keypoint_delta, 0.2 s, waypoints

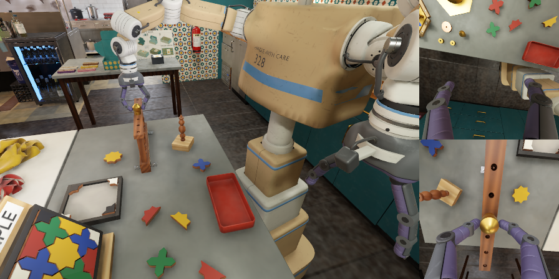R -299 387 816, 0 100 0, -95 0 -31, 32, tips 0 -24 146, 0 25 147. L 222 278 222, 0 100 0, -47 0 88, 126, tips 0 75 146, 0 -74 147. Base. Camera 599, 0 56 83, 100 0 0

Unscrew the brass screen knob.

R499499499485500496516500505t500501500i500499500 L500500500500500500500500500
